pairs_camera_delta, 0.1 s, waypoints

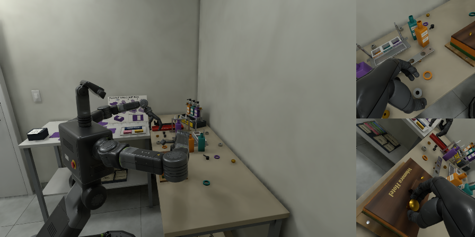R -21 253 1192, 0 95 32, -27 -31 91, 20, tips 16 29 124, 24 65 125, 7 63 125, -10 42 57, -22 41 52. L -187 83 1559, -7 100 -2, -100 -7 -2, 50, tips 15 -14 125, 24 -79 125, 6 -79 125, -10 -40 66, -21 -39 60. Base. Camera 719, 0 -95 -32

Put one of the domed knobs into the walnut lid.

R: position x=+0 y=+4 z=+1 grip=-15 thumb thumb_x=+1 thumb_y=+6 thumb_z=-2 index index_x=+0 index_y=-4 index_z=-1 middle middle_x=+0 middle_y=-2 middle_z=-1 ring ring_x=+0 ring_y=+0 ring_z=+0 little little_x=+1 little_y=+0 little_z=+1 | L: position x=+0 y=+0 z=-1 rotation rx=-0.1 ry=-0.3 rz=-0.8 grip=-1 thumb thumb_x=+0 thumb_y=+0 thumb_z=+0 index index_x=+0 index_y=+0 index_z=+0 middle middle_x=+0 middle_y=-1 middle_z=+0 ring ring_x=+0 ring_y=+0 ring_z=-1 little little_x=+0 little_y=+0 little_z=+0 | base forward=+0 left=+0 turn_left=+0.1
